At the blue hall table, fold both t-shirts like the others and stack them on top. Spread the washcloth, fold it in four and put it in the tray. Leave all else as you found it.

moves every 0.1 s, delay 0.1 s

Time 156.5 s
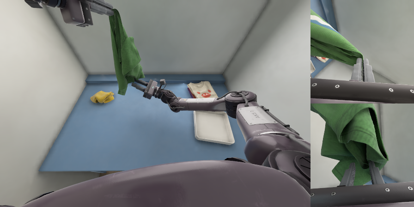C554 R467602366408471526527500596031e582580309 L465521356550542576499412548003e383513248

R493496499
R496497499
hold
hold
R501499499
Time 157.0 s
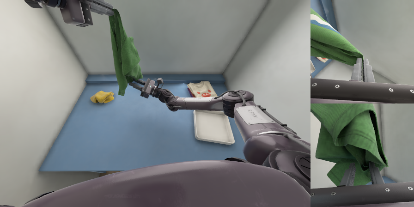C554 R464601366408471526527500596031e580580309 L465521356550542576499412548003e383513248

hold
hold
R500499500500500500494
hold
R500499500
R500499501
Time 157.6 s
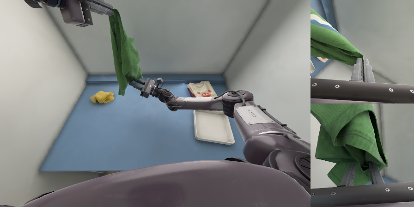C554 R463600366408471526527500596031e580580309 L465521356550542576499412548003e383513248

R500498501500500500494
R499498500
R499498500500500500494
R500499500
R501499500500500500495
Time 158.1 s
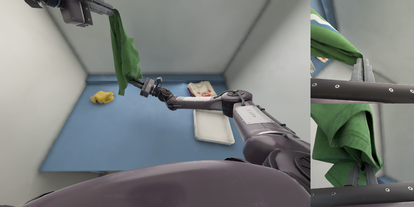C554 R463600367408471526528500596014e579580310 L465521356550542576499412548003e383513248

hold
R500499499500500500497
hold
hold
hold
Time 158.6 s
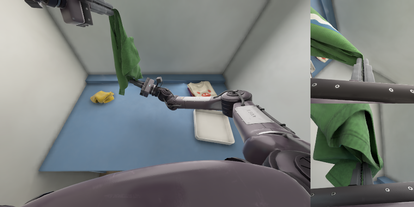C554 R463600368408471526527500596003e579580310 L465521356550542576499412548003e383513248

R501499498500500501497
hold
R501499499
R501498499501500500504
R501499499
hold
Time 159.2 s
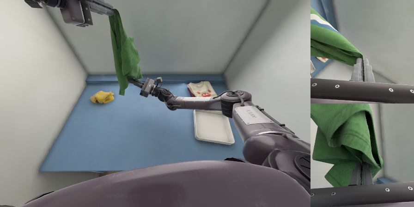C554 R463600368408470526527500596002e578580310 L465521356550542576499412548003e383513248

hold
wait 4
R506502495
R512505491
R514506490
R514506490500500500500
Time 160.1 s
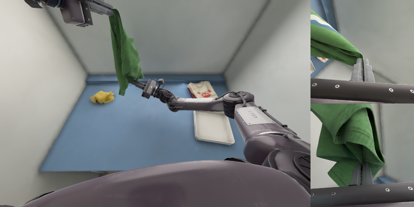C554 R466602366408470526528500596003e581581309 L465521356550542576499412548003e383513248

R513506490
R513506490
R513506490e506499497
R513506490
R512505490
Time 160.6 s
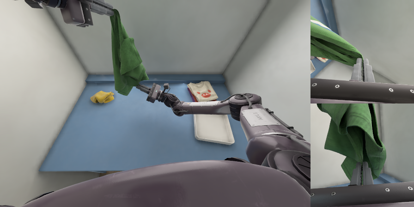C554 R473606361408471527528500596003e586581306 L465521356550542576499412548003e383513248

R512505491
R508504494
hold
hold
hold
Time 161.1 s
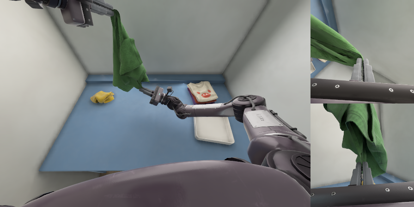C554 R477608358408470526528500596003e589581304 L465521356550542576500413548003e383513248

hold
R501499499
hold
hold
hold
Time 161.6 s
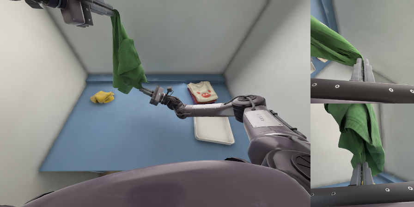C554 R477608358408470526528500596003e589581304 L465521356550542576500413548003e383513248

hold
hold
hold
hold
hold
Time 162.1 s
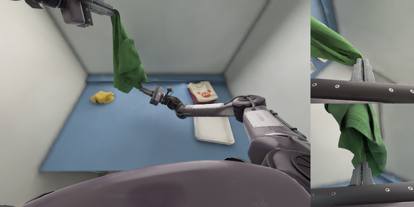C554 R477608358408470526528500596003e589581304 L465521356550542576499412548003e383513248

hold
hold
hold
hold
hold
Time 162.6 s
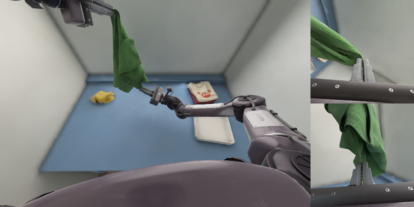C554 R477608358408470526528500596003e589581304 L465521356550542576499412548003e383513248

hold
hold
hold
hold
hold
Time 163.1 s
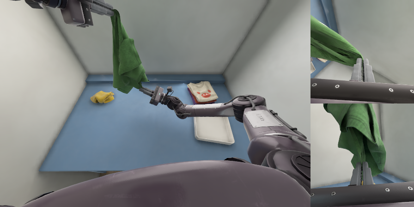C554 R477608358408470526528500596003e589581304 L465521356550542576499412548003e383513248

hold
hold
R516492498499501496500 L499500499
R532484498497502492500 L498500499
R538480498497502491500 L498501497
R536478497497502492500e534466484 L499502497
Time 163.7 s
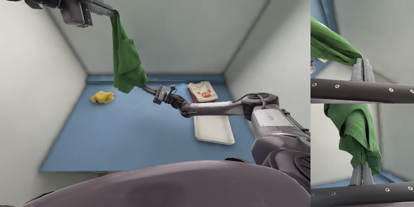C554 R484605358407477529529500596003e598574302 L465522356550542576499412548003e383513248

R533477498497502492500e530467482 L497504498
R530477499497502491500 L496506499
R528477499497502491500 L496507499e499501499
R526475498497502492500 L497507499
R523474498497502492500 L497506498
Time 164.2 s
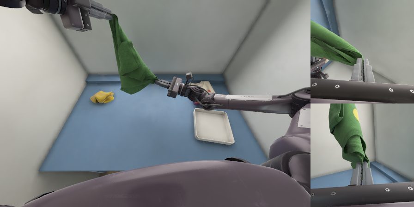C554 R501593358406494534534501594003e615557290 L463524356550542576500413548003e381515247

R520473498497502491500 L497508498
R517472499497502491500 L498508499
R514471500497502490500 L498509499
R512471500495503489500 L497512499
R511469499494504488500 L497514498
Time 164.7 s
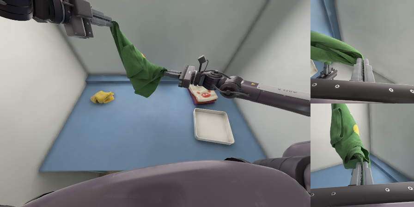C554 R512578358408511538538500593003e624549275 L462529356550542576500412548003e380517247

R510467499494504488500 L498517498
R510466499494504488500 L498519498
R509465499494504487500 L498521499
R508464499494504487500 L498523499e497506500
R506465499494504488500 L498523498
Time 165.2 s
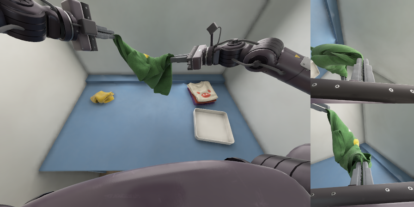C554 R518560359417536542545501589003e625545272 L461539356550542576500412548003e377522247

R505466499494505488500e488473518 L499522498
R501467498494504488500 L501522498
R496467498494503489500 L505521498
R490468498494503490500 L510521499
R485469499494503490500 L515522499
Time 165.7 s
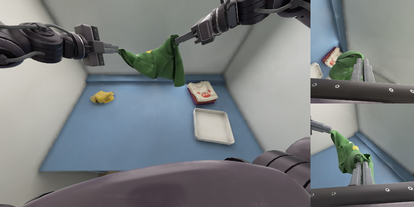C554 R519542358430558542551500586003e619531281 L461552356550542576499412548003e376525247

R480470499494502490500 L519522499e507497516
R478472498494502491500 L520520499
R485482498 L513512498
hold
R501499498501500500500
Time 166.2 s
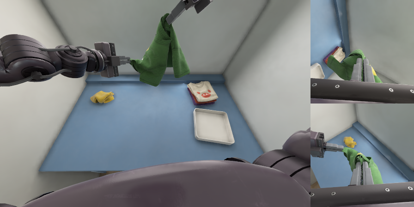C554 R510528358442572538555500584003e603512289 L470563356550542576499412548003e379525253

hold
R501499499500500500500
hold
hold
hold
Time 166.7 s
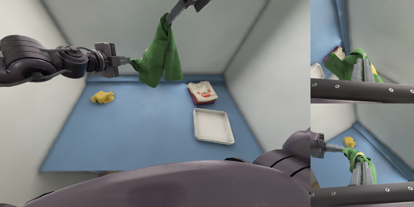C554 R510527358442572538555500584003e603512290 L470562356550542576499412548003e379525254

hold
hold
R501499498
hold
hold
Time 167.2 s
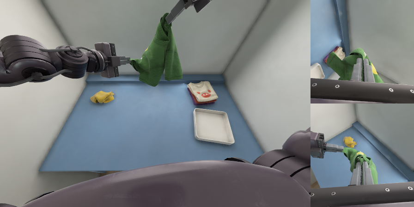C554 R510528358442572538555500584003e603512290 L470562356550542576499412548003e379525254

hold
hold
hold
hold
hold
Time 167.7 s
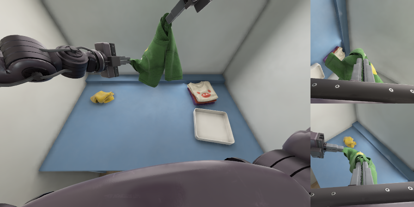C554 R510528358442572538555500584003e603512290 L470562356550542576499412548003e379525254

hold
hold
hold
hold
hold
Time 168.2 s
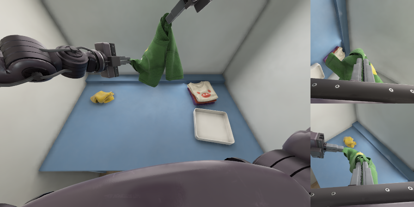C554 R510528358442572538555500584003e603512290 L470562356550542576499412548003e379525254

hold
hold
hold
R501503497496500494500e488486501
R503507496492500488500
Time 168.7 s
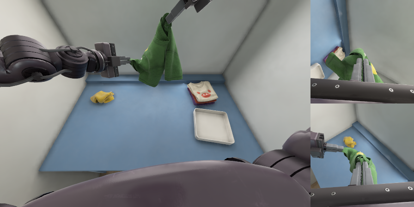C554 R510528358443573537555500584003e603512290 L470562356550542576499412548003e379525254

R503508495491500486500e469470500
R503509495490500485500e466469496 L499500499
R504507495491501485500e462470496
R505507494491501486500e459472496
R506507494491500486500e454475496
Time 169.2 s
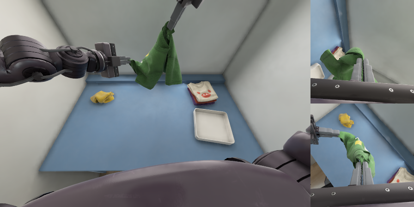C554 R513533356465591523555500584003e588497288 L470563356550542576499412548003e379525254

R506507495491500486500e449477496
R505507495490500486500e442480494
R504506495491500487500e439484492
R503502497495500492500
R502500498499500497500
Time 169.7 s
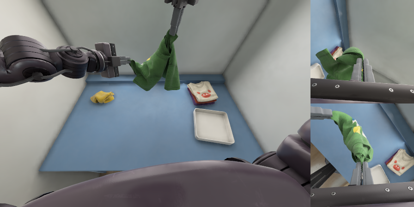C554 R515536354489599507555500584003e561485283 L470563356550542576499412548003e379525254

hold
hold
hold
hold
hold
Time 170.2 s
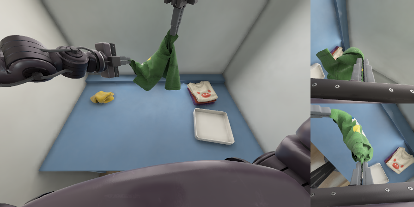C554 R515536354490599507555500584003e557484283 L470563356550542576500412548003e379525254

hold
hold
hold
hold
hold
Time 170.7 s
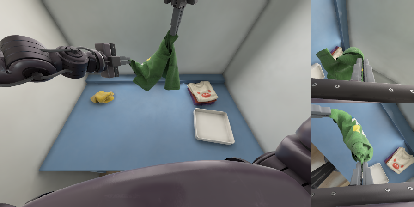C554 R515536354490599507555500584003e557485283 L470563356550542576499412548003e379525254

R502500498
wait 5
L501499499500500500540
L501499499500500500540
L501499499500500500540
L501499498500500500540
L501499498500500501540
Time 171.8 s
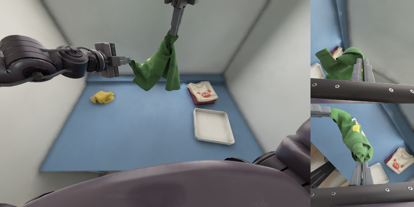C554 R515536354490599507555500584003e558484283 L470563357550542576499412548003e379525254

L501499499500500501539
hold
R502500498
hold
hold
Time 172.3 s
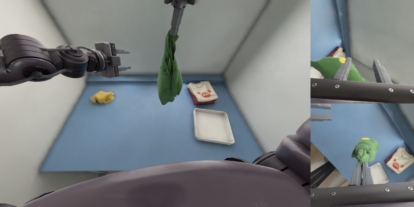C554 R516537354490599506555500584003e558485283 L470563357550542576500413549049e379525254

hold
hold
hold
hold
hold
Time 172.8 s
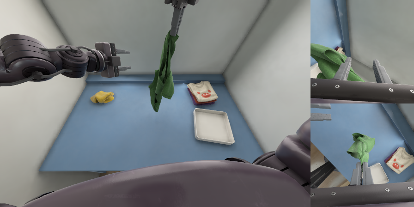C554 R516537354490599507555500584003e558484283 L470563356550542576500413549049e379525254

L487500491
L472501483
L466501480
L466502480
L467502481
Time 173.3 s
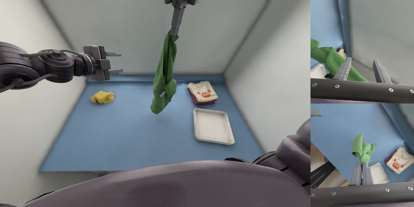C554 R516537354490599506555500584003e558484283 L461563351549542576500412548049e374531243

L471502483500500500500
L483500490
hold
L502499499
hold
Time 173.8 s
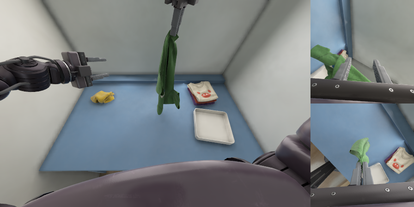C553 R516536354490599507555500584003e558485283 L448564345550542576499412548049e371540230

hold
hold
hold
hold
hold
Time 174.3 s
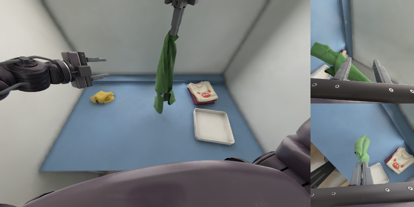C554 R516537354490599507555500584003e558485283 L448564344550542576500412548049e371540230

hold
hold
hold
hold
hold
